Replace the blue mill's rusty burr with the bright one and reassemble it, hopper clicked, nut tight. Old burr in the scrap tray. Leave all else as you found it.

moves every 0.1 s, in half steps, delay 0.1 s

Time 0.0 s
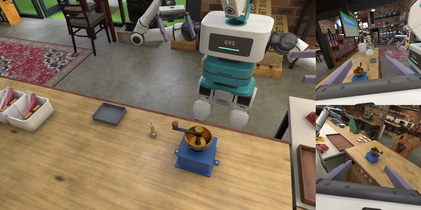C543 R521616485523550416406491468128e462643555 L610604400402507518517498598128e696656432

hold
R500494500 L500494500
R500480500e501480501 L500480500e500482500
R500464500e500466497 L500464500e500464500
R500454500e500454500 L500454500e500454500
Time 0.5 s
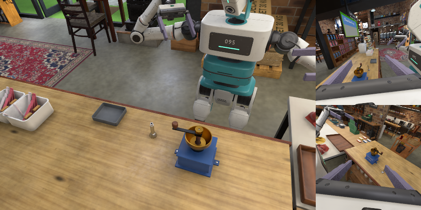C543 R521613485523550416406491468128e462641556 L610600400402507518517498598128e696654432

R500452500e501450507 L500452500e501452499
R500454500e501452507 L500454500e501456499
R500464500e500464497 L500464500e500464500
R500480500e499484484 L500480500e500478506
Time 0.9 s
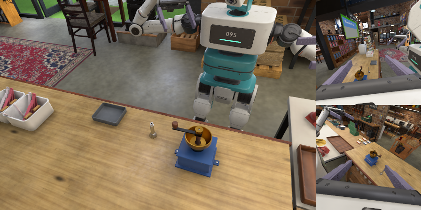C543 R521603485523550416406491468128e462630557 L610590400402507518517498598128e696644432

hold
hold
hold
hold
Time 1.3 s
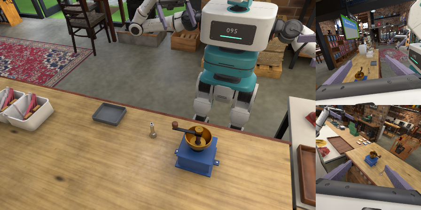C543 R521602485523550416406491468128e462628555 L610589400402507518517498598128e696641433

hold
B505500498
B518500494
B534500489
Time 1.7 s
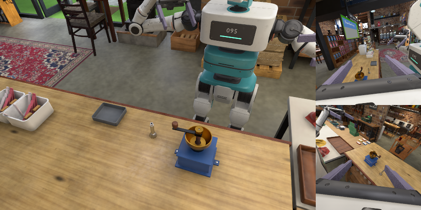C543 R520601484523549416405490469128e462628555 L609589399402507518518498598128e696641432

B545499485
B548499484
B541500486
B527500491
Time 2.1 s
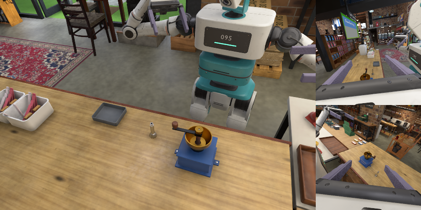C543 R509602470519550415404491473128e455628545 L594589381403507522522498597128e684641412

B510500496
hold
hold
hold
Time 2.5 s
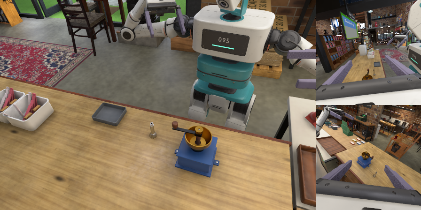C543 R507601467518550415404491474128e452628541 L591589377403507524524498597128e679641404

hold
hold
hold
L484514502482502493460
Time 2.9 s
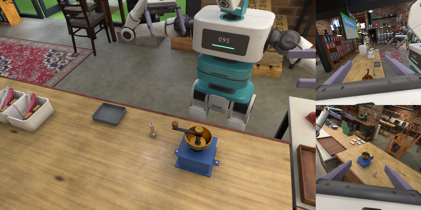C543 R507601467518550415404491474128e453628541 L591589377403507523523498597128e679641405

L465532502460504486460
L443550503439512479460
L432562503425518474500
L428568502419524471460
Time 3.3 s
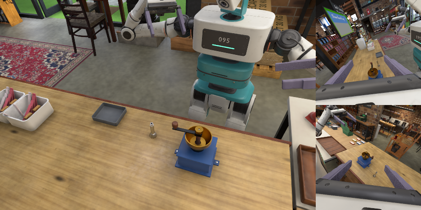C543 R507601467518550415404491474128e453628541 L581597378407527524531528591109e675638400

L426570503418532469460
L426568503421540469462
L429568503425546468500
L431566502430552465500e419452468
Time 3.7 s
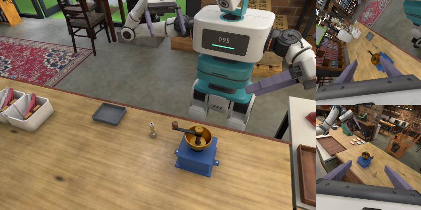C543 R507601467518550415404491474128e453628541 L565612378423561520562562548076e659632390

L431564502435556464500e426434475
L432564503440562464500e428428482
L432564503446568464500e419424491
L434564502453572462500e411422499
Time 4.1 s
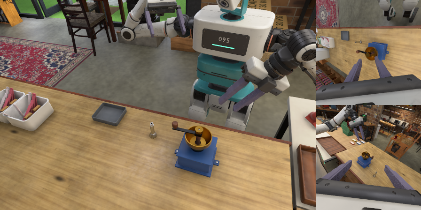C543 R507601467518550415404491474128e453628541 L550627379452587513585550485050e641619384

L434562502460574461500e397424511
L436556502469572461500e383432522
L441550500476568462500e380450533
L455540500484552470500e403472533
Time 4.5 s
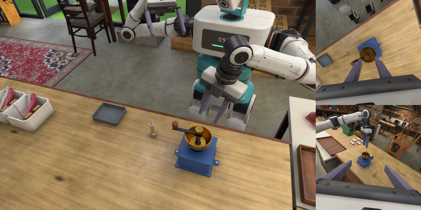C543 R507601467518550415404491474128e453628541 L536640379486599504570513430050e618603386

L470528502491536480500e434482527
L484514502497518492500e466490514
Le493492504
L497502500
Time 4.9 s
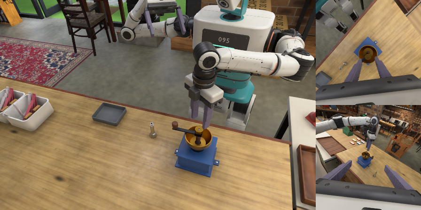C543 R507601467518550415404491474128e453628541 L531645379500600500553499415050e602598392

L497500500500500500500
hold
hold
hold
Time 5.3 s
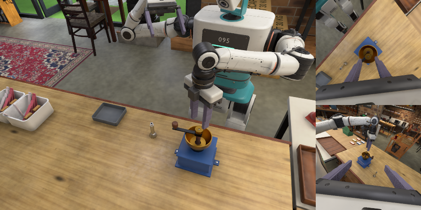C543 R507602467518550415404491474128e453628541 L530645379501600500553499415050e601597392

L501518501501502501500
L501536501
L501544501500502500500
L501544501
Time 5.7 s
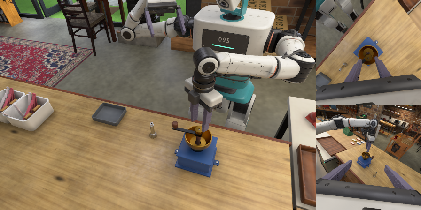C543 R507601467518550415404491474128e453628541 L531650379500600500552500415050e602599391

L503542503500502500500
L501534501500502500460
L501518501500502500460
L500506500501500501460
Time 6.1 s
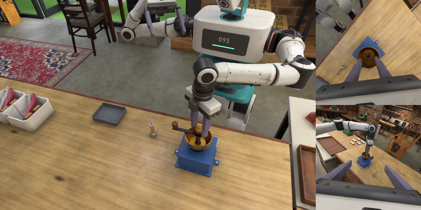C543 R507601467518550415404491474128e453628541 L531658380500600500551500414050e604604390

hold
L500500500500500500460
L499500501500500500470
L499500501500492500500
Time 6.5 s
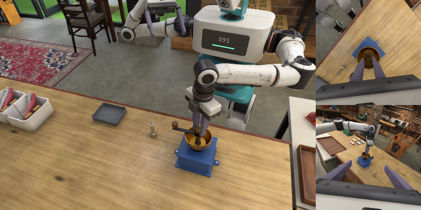C543 R507601467518550415404491474128e453628541 L531658380500600500551500414030e604604390

L500500500500454500500
L500500500500412500500
L500500500500392500500
L500500500500388500500
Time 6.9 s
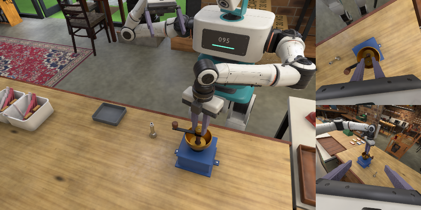C543 R507601467518550415404491474128e453628541 L531658380499600500583500444028e605604390

L500500500500386500500
L500500500500388500500
L501500501500388500500
L501500501501388501500e503490500
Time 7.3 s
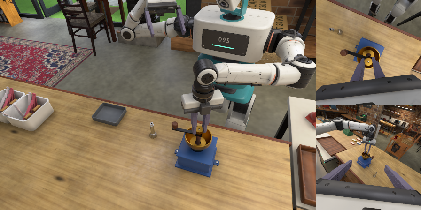C543 R507601467518550415404491474128e453628541 L531658380500600500597500525028e604603390

L501500501503388500500
L501500501501388501500
L501500501501388501500
L501500501501388501500
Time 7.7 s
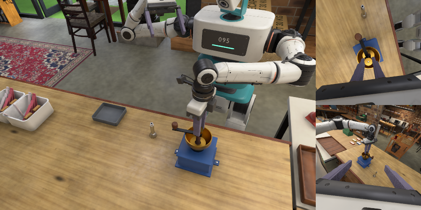C543 R507602467518550415404491474128e453628541 L531658380500600500545500589028e605601390

L501500501501390501500
L503500503501390501500
L503500503501388501500
L503500503501388501500
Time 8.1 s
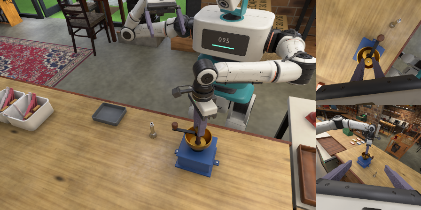C543 R507602467518550415404491474128e453628541 L531658379500600500463500593028e605600390

L503500503501388501500
L503500503501388501500e501486501
L503500503501388501500
L501500504501388501500
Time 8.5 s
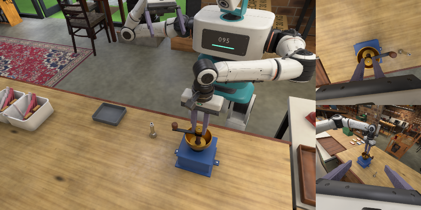C543 R507601467518550415404491474128e453628541 L531658379500600499406500534028e605598391

L501500504501390501500
L501500504501390501500
L501500504501388501500
L500500503501388501500
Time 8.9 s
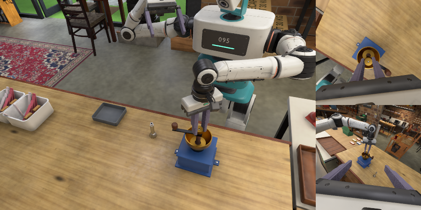C543 R507602467518550415404491474128e453628541 L531658379500600500412500452028e605596391

L500500503501388501500
L500500503501396501500
L500500503501436501500
hold
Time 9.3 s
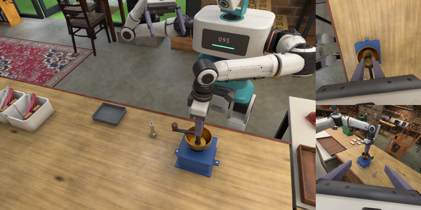C543 R507602467518550415404491474128e453628541 L531658379500600500471500404028e605594392

hold
hold
hold
L500500503500500503512
hold
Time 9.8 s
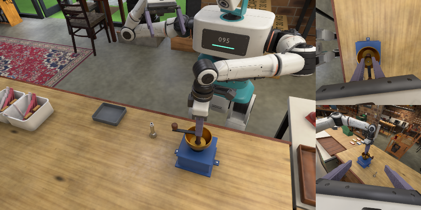C543 R507602467518550415404491474128e453628541 L531658379500600500475500403028e605594392

hold
hold
L499500499500526500500
L499500499500572500500
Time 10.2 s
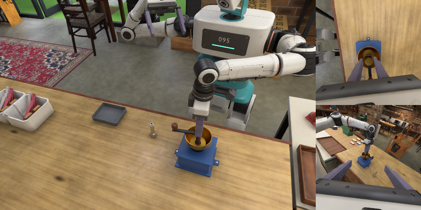C543 R507601467518550415404491474128e453628541 L531658380499600500473500404040e606594392

L500500500500602500500
L501500499500612500500
L499500499500612500500
L500500500499612501500
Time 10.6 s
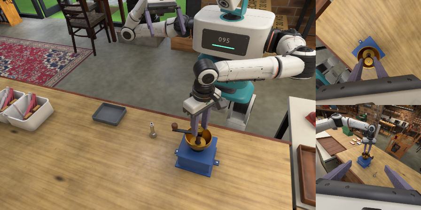C543 R507601467518550415404491474128e453628541 L531658380500600501414500449040e605596391

L500500500499614501500
L501500499500614500500
L500500500500612500500e497502500
L500500500499612501500
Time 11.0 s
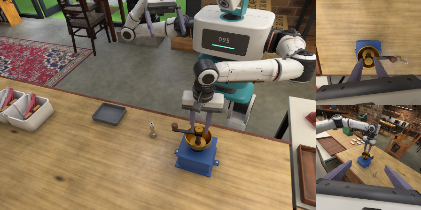C543 R507601467518550415404491474128e453628541 L531658380500600501405499531040e605598391

L500500500499614501500
L500500500500612500500
L497500500500612500500
L500500500500614500500
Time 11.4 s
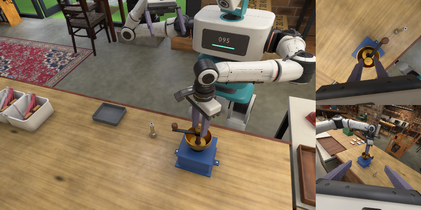C543 R507601467518550415404491474128e453628541 L531658380500600501461499592040e605599390

L500500500500614500500
L500500500499612501500
L500500500499612501500
L500500500500612500500
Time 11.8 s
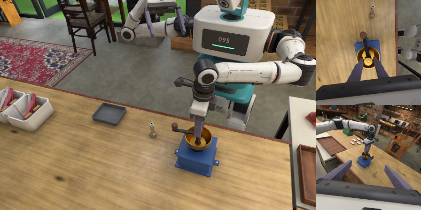C543 R507601467518550415404491474128e453628541 L531658380499600500544500590040e605601390

L500500500500612500500
L500500500500614500500
L501500499499614499500
L500500500499612499500
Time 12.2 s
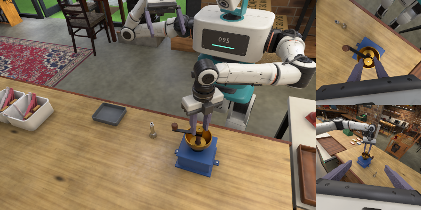C543 R507601467518550415404491474128e453628541 L531658380500600500597500525040e605603390

L500500500500586500460
L500500500500542500500
hold
hold
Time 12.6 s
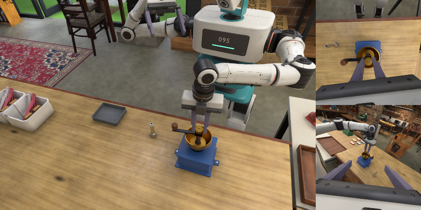C543 R507601467518550415404491474128e453628541 L531658380500600500597500475028e604603390

hold
hold
L500500500500474500500
L500500500500428500500
L500500500500398500500
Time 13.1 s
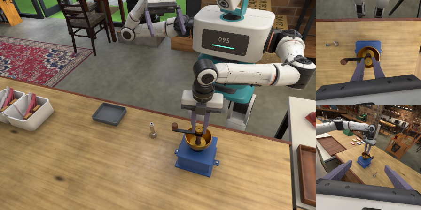C543 R507601467518550415404491474128e453628541 L531658380500600500598500482028e604603390

L500500500500390500500e501490501
L500500500500388500500
L500500500500386500500
L500500500500386500500
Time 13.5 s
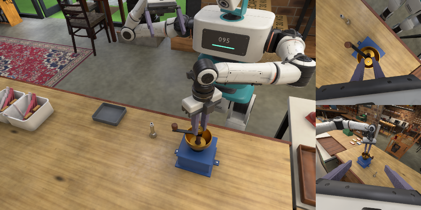C543 R507601467518550415404491474128e453628541 L531658380500600500581500559028e604602390

L500500500500386500500
L500500500500388500500
L500500500500388500500
L500500500500386500500
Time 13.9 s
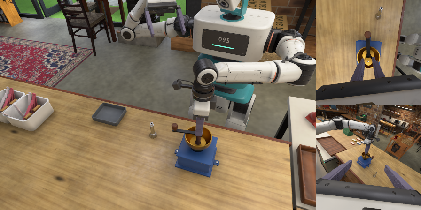C543 R507601467518550415404491474128e453628541 L531658380500600500508500600028e604601390

L500500500501386501500e504488501
L500500500501388501500
L500500500500388500500
L500500500500386500500
